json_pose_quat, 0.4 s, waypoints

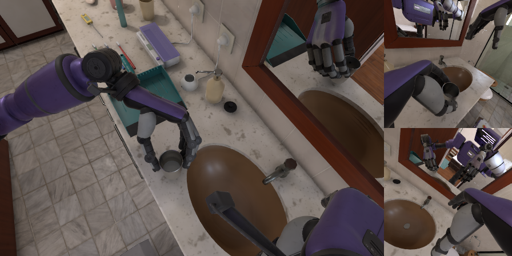R 680 30 290, 0 0 -100, 100 0 0, 168, tips 26 -19 216, 37 182 218, 7 183 219, -22 184 213, -49 181 180. L 566 348 99, -28 -68 -68, -93 38 1, 61, tips 26 -39 217, 37 -126 220, 7 -126 219, -22 -121 213, -48 -125 191. Camera 471 115 780, 27 39 -88, 85 -52 4
{"right": {"position": [0.680, 0.030, 0.290], "rotation": [0.000, 0.707, 0.707, 0.000], "gripper": 0.168, "thumb": [0.026, -0.019, 0.216], "index": [0.037, 0.182, 0.218], "middle": [0.007, 0.183, 0.219], "ring": [-0.022, 0.184, 0.213], "little": [-0.049, 0.181, 0.180]}, "left": {"position": [0.566, 0.348, 0.099], "rotation": [0.332, 0.513, -0.760, 0.221], "gripper": 0.061, "thumb": [0.026, -0.039, 0.217], "index": [0.037, -0.126, 0.220], "middle": [0.007, -0.126, 0.219], "ring": [-0.022, -0.121, 0.213], "little": [-0.048, -0.125, 0.191]}}

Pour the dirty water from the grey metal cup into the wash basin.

{"right": {"position": [0.680, 0.030, 0.289]}, "left": {"position": [0.570, 0.344, 0.111], "rotation": [0.331, 0.513, -0.760, 0.221], "gripper": 0.046, "thumb": [0.028, -0.053, 0.215], "index": [0.037, -0.115, 0.218], "middle": [0.007, -0.122, 0.218], "little": [-0.048, -0.124, 0.191]}}
